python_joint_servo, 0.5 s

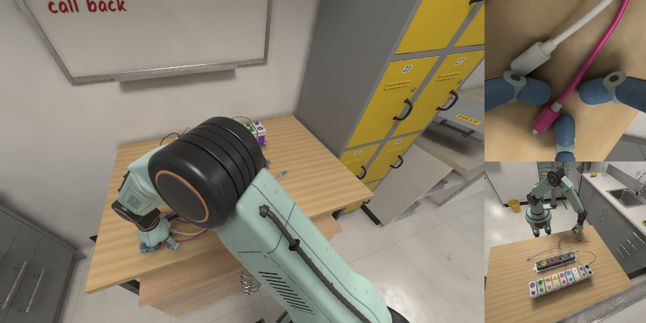R joints -42 37 97 -7 41 -120, 375 358 1, -1 0 -100, -97 23 1, 27, tips 0 -22 132, 19 11 132, -19 11 133. Torso joints 291. Base. Camera 49 184 647, 68 -23 -70, -32 -95 0
arm.servo_j([-0.740, 0.651, 1.691, -0.117, 0.721, -2.089])
arm.gripper.move(0.027)
arm.move_thumb(0.000, -0.022, 0.132)
arm.move_index(0.019, 0.011, 0.132)
arm.move_middle(-0.019, 0.011, 0.133)
torso.move(0.291)
base.move(0.000, 0.000, 0.000)

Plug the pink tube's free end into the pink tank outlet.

arm.servo_j([-0.742, 0.655, 1.694, -0.119, 0.713, -1.961])
arm.gripper.move(0.015)
arm.move_thumb(0.000, -0.016, 0.132)
arm.move_index(0.014, 0.008, 0.133)
arm.move_middle(-0.015, 0.009, 0.133)
